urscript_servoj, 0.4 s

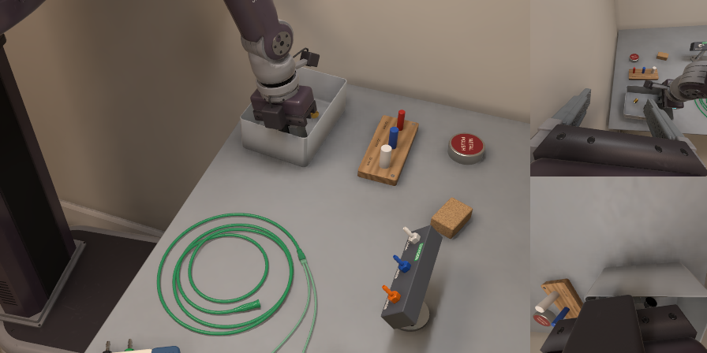R joints -26 83 8 69 -30 13 158, 504 -5 21, 19 -4 -98, -95 23 -19, 18. L joints -2 10 55 123 0 -60 163, 418 179 275, 78 -2 -63, -21 -95 -22, 94. Torso joints 874. Camera 693 -868 843, -19 68 -71, 97 23 -4
servoj([-0.4470, 1.4435, 0.1344, 1.2034, -0.5264, 0.2325, 2.7577]) # right
rq_move(206) # right
servoj([-0.0313, 0.1821, 0.9551, 2.1508, 0.0009, -1.0408, 2.8494]) # left
rq_move(0) # left
set_torso([0.874])

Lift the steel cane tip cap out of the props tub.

servoj([-0.4582, 1.3590, 0.1146, 1.2899, -0.4209, 0.2563, 2.6653]) # right
rq_move(255) # right
